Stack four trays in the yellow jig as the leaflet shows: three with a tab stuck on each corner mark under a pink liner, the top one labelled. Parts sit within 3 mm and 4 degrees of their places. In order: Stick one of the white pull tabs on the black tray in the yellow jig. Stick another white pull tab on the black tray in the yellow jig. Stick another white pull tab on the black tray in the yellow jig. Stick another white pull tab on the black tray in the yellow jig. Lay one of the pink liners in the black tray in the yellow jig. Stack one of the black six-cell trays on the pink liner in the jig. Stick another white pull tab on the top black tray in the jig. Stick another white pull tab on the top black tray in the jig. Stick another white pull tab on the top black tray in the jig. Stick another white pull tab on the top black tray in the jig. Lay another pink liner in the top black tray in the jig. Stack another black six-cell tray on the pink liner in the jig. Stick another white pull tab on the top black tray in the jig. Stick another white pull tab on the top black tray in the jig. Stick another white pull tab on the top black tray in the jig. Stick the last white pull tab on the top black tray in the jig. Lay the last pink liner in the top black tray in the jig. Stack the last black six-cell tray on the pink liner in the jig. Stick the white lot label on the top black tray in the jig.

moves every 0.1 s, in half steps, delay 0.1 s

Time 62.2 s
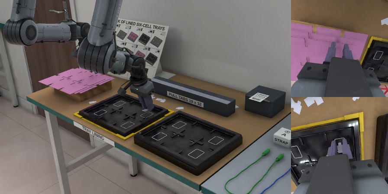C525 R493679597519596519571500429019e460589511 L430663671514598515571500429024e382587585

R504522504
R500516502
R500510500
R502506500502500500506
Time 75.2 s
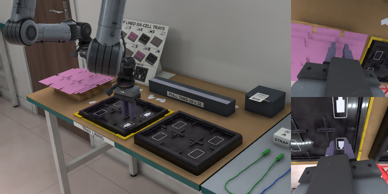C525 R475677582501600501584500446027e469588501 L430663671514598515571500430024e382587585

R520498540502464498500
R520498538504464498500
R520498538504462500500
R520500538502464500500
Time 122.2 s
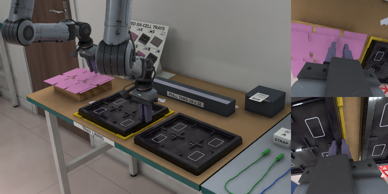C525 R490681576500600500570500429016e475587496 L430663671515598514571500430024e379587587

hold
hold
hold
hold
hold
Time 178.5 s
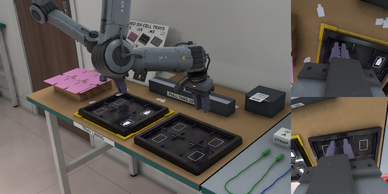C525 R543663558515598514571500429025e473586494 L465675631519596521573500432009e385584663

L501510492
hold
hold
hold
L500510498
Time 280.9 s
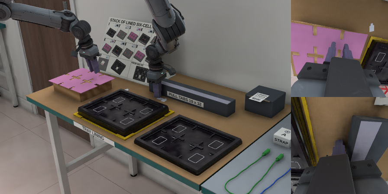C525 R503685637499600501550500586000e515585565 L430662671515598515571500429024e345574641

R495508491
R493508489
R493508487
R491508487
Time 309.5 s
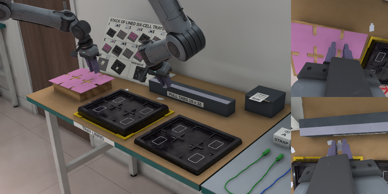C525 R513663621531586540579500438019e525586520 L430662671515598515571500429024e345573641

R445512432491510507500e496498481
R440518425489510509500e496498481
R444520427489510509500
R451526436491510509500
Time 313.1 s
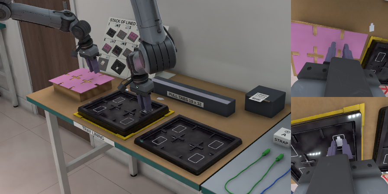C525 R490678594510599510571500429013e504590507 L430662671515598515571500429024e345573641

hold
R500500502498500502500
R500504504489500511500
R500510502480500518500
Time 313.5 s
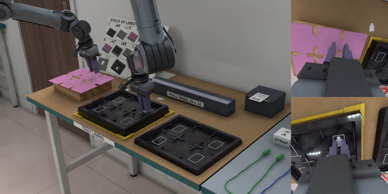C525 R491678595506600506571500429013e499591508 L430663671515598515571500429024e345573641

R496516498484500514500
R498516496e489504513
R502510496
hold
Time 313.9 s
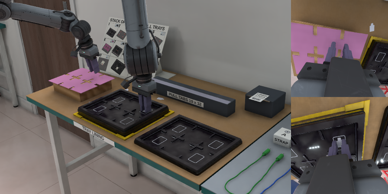C525 R490680595500600500571500429015e492593511 L430662671515598515571500429024e345573641

hold
R504492498500500500524
R506474505500498500500
R509462525500494500500
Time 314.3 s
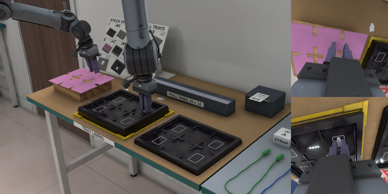C525 R490678595500600500571500430013e491593510 L430663671515598515571500429024e345573641

R519466546500492500500
R528478570500488500500
R533490582500484500500
R533498586500484498500
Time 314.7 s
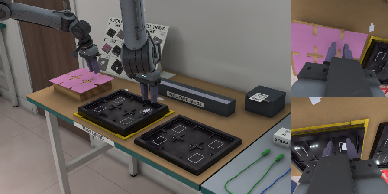C525 R496673609499600500577500437039e490596522 L430662671515598515571500429024e345573641

R533506584500484498500
R532522578500484500500
R528536570500486500500
R522538557500490500500
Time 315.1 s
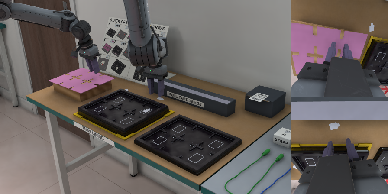C525 R503677626500600499584500446039e496596541 L430662671515598515571500429024e345573641

R518530540502492500500
R510516521502496500500
R504506504
hold
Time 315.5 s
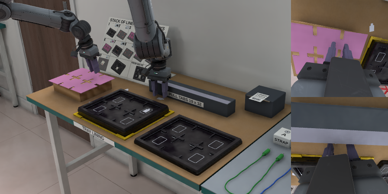C525 R506682632500600500586500449039e498594549 L430662671515598515571500429024e345573641

hold
R498510502502500502500
R498518502502500504500
R498516502502500504500
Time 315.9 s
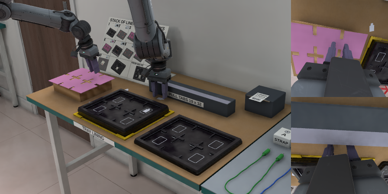C525 R506684632498600500586502449039e498594549 L430663671515598515571500429024e345573641

R500512500502500502500
R500510498
R500508498
R498508500
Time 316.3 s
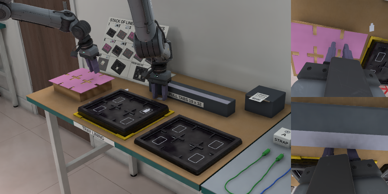C525 R505685632498600501586502449039e498594550 L430663671515598515571500429024e345573641

R494508501
R492508503502500502500
R490508503
R487508505
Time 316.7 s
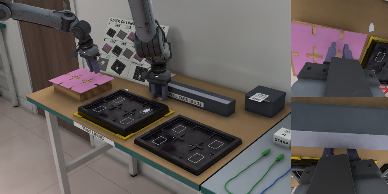C525 R505685632498600501586502449040e498594550 L431663670515598515571500429024e345573641

R485508504
R483508506
R481508506
R479508508
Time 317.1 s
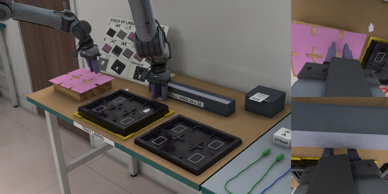C525 R505685632499600500586501449041e498594550 L431663670515598515571500429024e345573641

hold
R479508508
R479508506
R479508506
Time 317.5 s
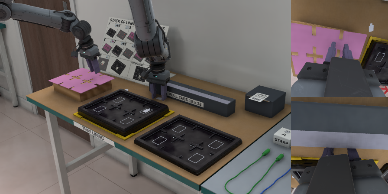C525 R504685633499600500586501449041e498594551 L431663670515598515571500429024e345573641

R479508506
R477508506
R477508506
hold
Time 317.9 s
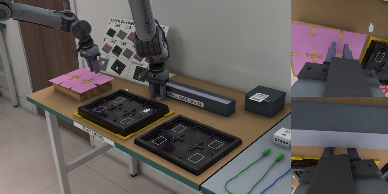C525 R503685633499600501586501449041e498594551 L431663671515598515571500429024e345573641

hold
hold
hold
R481506504502500504500
R479506504500500502500
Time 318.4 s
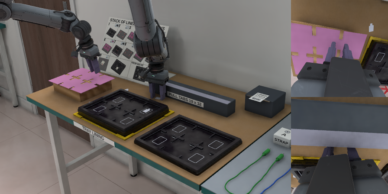C525 R503685634499600500586501449040e497594552 L431663671515598515571500429024e345573641

R481504506
R481504504
R483504504
R481504504
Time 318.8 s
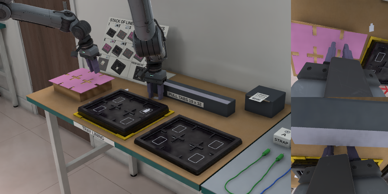C525 R501685635500600500586500449040e497594553 L431662671515598515571500429024e345573641

R479504506
R479502504
R486502502
R494500501
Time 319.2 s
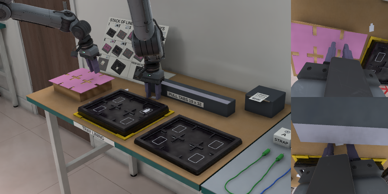C525 R498685636499600500586501449039e496594553 L430662671515598515571500429024e345573641

R498494500500500500500
R502488498498498498488
R502482498498488498500
R500478498500478500500
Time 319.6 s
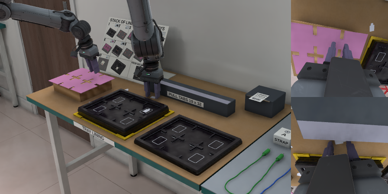C525 R498683635500600500588500453039e496594553 L430662671515598515571500429024e345573641

R500474500502470500500
R500468502502464498500
R498464502502464498500
R498466502504464500500
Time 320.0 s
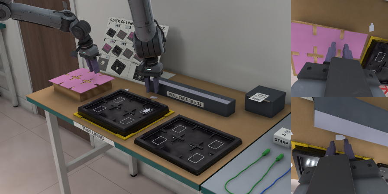C525 R497676636501600502597500476027e498594550 L430662671515598515571500429024e345573641

R498466502504462500500
R498466502502462500500
R498470502502466500500
R498478502504468500500
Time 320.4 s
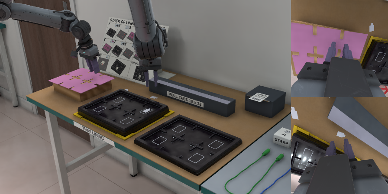C525 R497668636500600504600500504027e498594548 L430662671515598515571500429024e345573641

R500488502504466500500e513498506
R500496502502464500500
R500498502502464500500
R498502502502464502500
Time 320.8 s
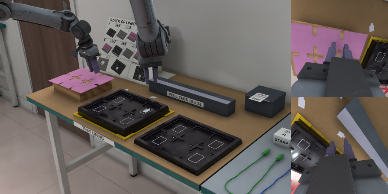C525 R497666636498600507595500531027e501594549 L430662671515598515571500429024e345574641

R498510502504466502500
R498518502504466502500
R498524500502464502500
R498528502502464502500
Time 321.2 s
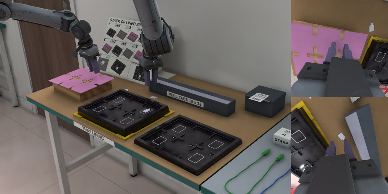C525 R496670637495600508583500556027e506592551 L430662671515598515571500429024e345574641

R500528502504464502500
R500528502504464502500
R498528502502464502500
R498526502502464502500
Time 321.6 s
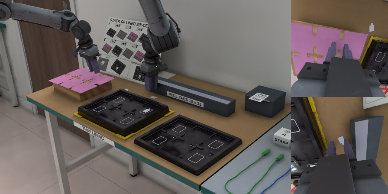C525 R496677637491599508565500576027e511590555 L430662671515598515571500429024e345574641

R498522502502472502500
R500516500502480502500
R498508502502488502500
hold
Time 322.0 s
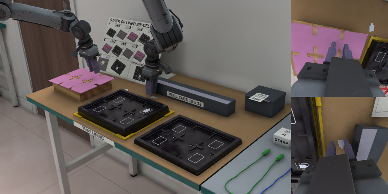C525 R496680637488599507551500586027e513588558 L430662671515598515571500429024e345574641

hold
hold
R502508502500502500497
R502516504500502500496
R502518504500500500500
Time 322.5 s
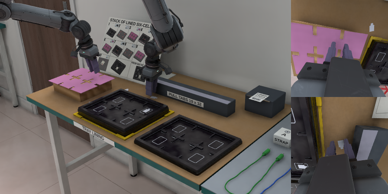C525 R496682638488599507551500586027e513588559 L430662671515598515571500429024e345574641

R502514502
R500512502500500500503
R500510500
hold
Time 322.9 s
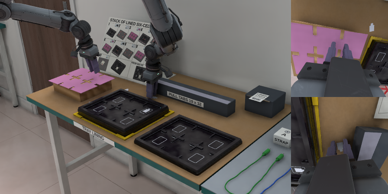C525 R496685638488599507551500586023e513588561 L430662671515598515571500429024e345574641

R502502500500500500497
R500502500
hold
R500502500500500500496
hold
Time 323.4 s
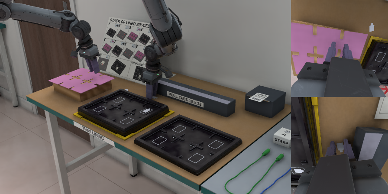C525 R496685638488599507551500586024e513588561 L430663671515598515571500429024e345574641

R500502498500500500497
hold
hold
hold
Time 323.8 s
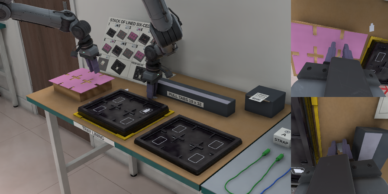C525 R496685638488599507551500586019e513588561 L430662671515598515571500429024e345574641

hold
R500502498507500511500
R500502498513500524500
R502500496515500528500
R500500498515500526500
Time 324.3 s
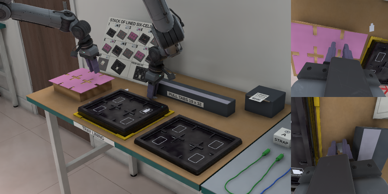C525 R496684638475596515551500586019e515588557 L430663671515598515571500429024e345574641

R498502498510500517500
R500502498
R498492498
R498480498500502500500
